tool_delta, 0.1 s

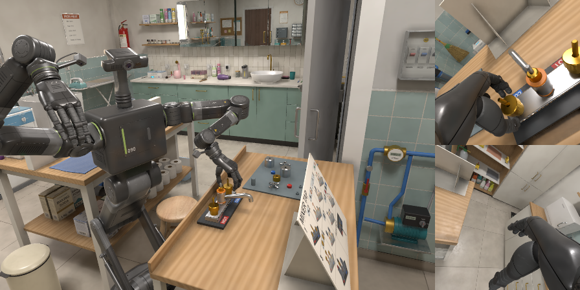R -367 238 699, 0 100 0, 72 0 -69, 96, tips 15 -12 123, 21 106 124, 4 106 125, -13 107 122, -28 104 102. L 19 630 1099, 3 100 -3, -89 4 46, 50, tips 15 -14 124, 24 -79 125, 6 -80 125, -10 -40 66, -21 -39 59. Base. Camera 703, -1 37 93, 100 4 0

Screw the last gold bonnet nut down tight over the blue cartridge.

R499501500 L501500501501497445501t500501500i500500500m500500500r500500499l500500499 B500500500
